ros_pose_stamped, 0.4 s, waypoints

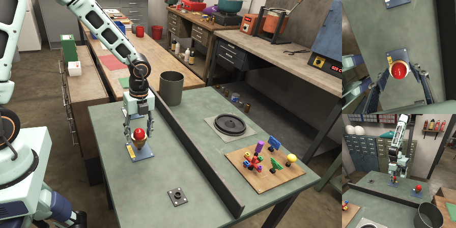R 405 148 85, 0 1 -100, 98 19 0, 69. Base. Camera 316 -476 635, 26 77 -58, 96 -27 8
pose: {position: {x: 0.4053, y: 0.1483, z: 0.0851}, orientation: {x: -0.637, y: -0.771, z: -0.003, w: 0.004}}
gripper: {position: 0.0690}
base: {forward: 0.0000, left: 0.0000, turn_left: 0.000}

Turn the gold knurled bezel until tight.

pose: {position: {x: 0.4054, y: 0.1485, z: 0.0858}, orientation: {x: -0.239, y: -0.971, z: -0.003, w: 0.002}}
